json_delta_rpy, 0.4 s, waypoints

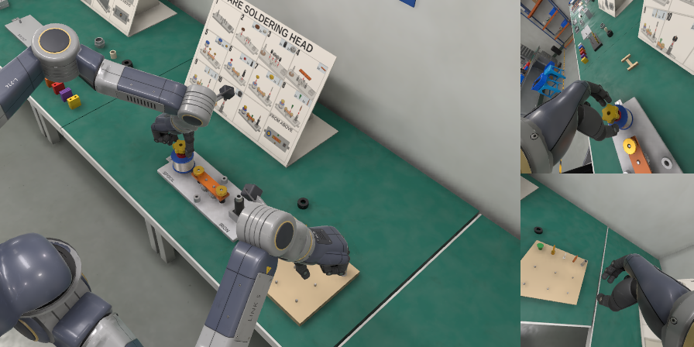R 482 -394 190, 0 1 -100, 97 -25 0, 29, tips 15 24 125, 24 69 125, 6 69 125, -10 40 66, -21 39 59. L 545 105 88, 0 0 -100, -1 -100 0, 47, tips 15 -16 124, 24 -77 125, 6 -78 126, -10 -40 66, -21 -40 60. Base. Camera 10 -756 1097, 45 49 -74, 73 -68 0

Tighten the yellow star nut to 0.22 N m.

{"right": {"position": {"x": 0.0, "y": -0.2, "z": 0.3}, "rotation": {"roll": 0.0, "pitch": -0.1, "yaw": 0.6}, "thumb": {"thumb_x": 0.1, "thumb_y": -0.4, "thumb_z": 0.0}, "index": {"index_x": 0.1, "index_y": 0.4, "index_z": 0.0}, "middle": {"middle_x": 0.0, "middle_y": 0.1, "middle_z": 0.0}, "ring": {"ring_x": -0.1, "ring_y": 0.7, "ring_z": -0.7}, "little": {"little_x": 0.3, "little_y": 0.1, "little_z": 0.1}}, "left": {"position": {"x": 0.1, "y": -1.5, "z": 1.8}, "rotation": {"roll": 0.1, "pitch": 0.2, "yaw": 12.2}, "grip": 0.49, "thumb": {"thumb_x": 0.0, "thumb_y": 0.6, "thumb_z": 0.0}, "ring": {"ring_x": 0.0, "ring_y": 0.0, "ring_z": -0.2}, "little": {"little_x": -0.1, "little_y": -0.1, "little_z": -0.3}}, "base": {"forward": -0.1, "left": 0.3, "turn_left": 0.0}}
